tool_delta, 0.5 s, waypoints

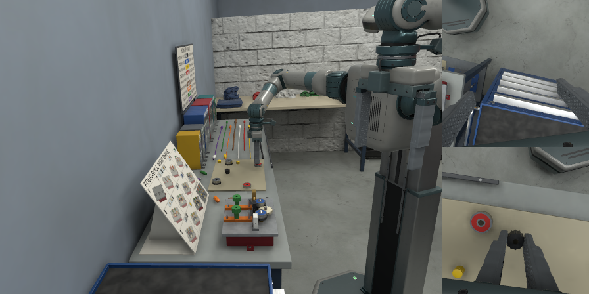R 152 618 1549, 0 100 0, -8 0 -100, 25. L 314 234 603, 0 100 0, 31 0 -95, 128. Base. Camera 684, -2 33 94, 100 5 0

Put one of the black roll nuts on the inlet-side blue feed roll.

R499605431500500478475 L500500500500500500500 B500500500
